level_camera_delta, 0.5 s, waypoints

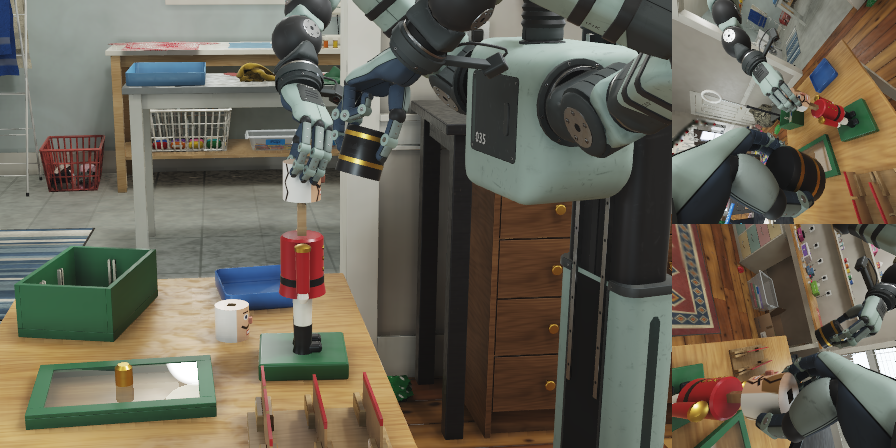R -45 262 1295, -26 94 -21, 47 -6 -88, 43, tips 13 13 104, 18 69 105, 3 69 105, -10 63 102. L 33 196 1117, -25 96 -16, 65 5 -76, 45, tips 13 -11 104, 19 -69 105, 5 -68 105, -8 -36 46. Base. Camera 530, 0 25 97, 100 0 0

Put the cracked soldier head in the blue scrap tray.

R489452538500504500485t502523495i499485498m500492498r500500500 L500500500500500500485t501479496i499510499m500510498r500500500 B500500500
